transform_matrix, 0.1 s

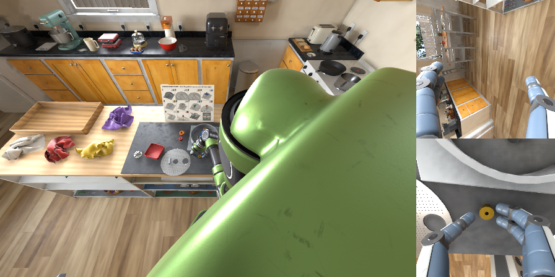R 392 -388 40, 0 0 -100, -72 -69 0, 33, tips 0 -25 145, 12 25 147, -12 24 147. L 408 408 266, 71 41 -57, -49 -28 -82, 126, tips 0 75 145, 12 -74 147, -12 -74 147. Base. Head -54 56. Camera 74 -58 922, 33 -45 -83, -81 -59 0
right matrix: 0.689 -0.725 0.004 0.392 -0.725 -0.689 0.002 -0.388 0.001 -0.004 -1.000 0.040; gripper: 0.033; thumb: 0.000 -0.025 0.145; index: 0.012 0.025 0.147; middle: -0.012 0.024 0.147
left matrix: 0.500 -0.494 0.711 0.408 -0.866 -0.284 0.412 0.408 -0.001 -0.822 -0.569 0.266; gripper: 0.126; thumb: 0.000 0.075 0.145; index: 0.012 -0.074 0.147; middle: -0.012 -0.074 0.147
base: 0.000 0.000 0.000
head: -0.938 0.974

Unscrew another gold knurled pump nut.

right matrix: 0.601 -0.799 0.003 0.397 -0.799 -0.601 0.001 -0.400 0.001 -0.003 -1.000 0.087; thumb: 0.000 -0.024 0.145; middle: -0.012 0.025 0.147
left matrix: 0.500 -0.493 0.711 0.408 -0.866 -0.284 0.412 0.408 -0.002 -0.822 -0.569 0.266
